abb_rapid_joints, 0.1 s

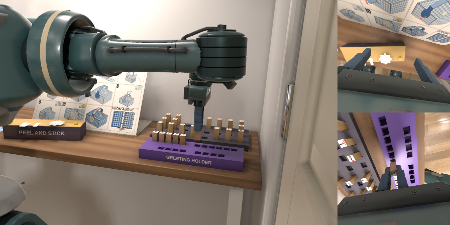R joints 76 102 -78 119 92 -87 108, 297 -467 92, 0 0 -100, -100 2 0, 15. L joints 99 12 -89 105 -80 90 -87, 356 -26 148, -1 0 -100, 0 -100 0, 110. Torso joints 344. Base. Camera -530 -570 353, 94 22 -26, 23 -97 3
T_ROB_R: MoveAbsJ [76.4,102.4,-78.2,119.1,92.0,-87.4,108.1], vmax, fine, tool0;
T_ROB_R: g_MoveTo 15.0;
T_ROB_L: MoveAbsJ [99.4,12.2,-88.8,104.9,-79.7,90.4,-87.2], vmax, fine, tool0;
T_ROB_L: g_MoveTo 110.0;
Set_torso [343.6];
Set_base [0.0,0.0,0.0];

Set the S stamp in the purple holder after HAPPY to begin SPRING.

T_ROB_R: MoveAbsJ [74.6,102.0,-80.3,118.9,90.3,-83.8,108.5], vmax, fine, tool0;
T_ROB_R: g_MoveTo 0.0;
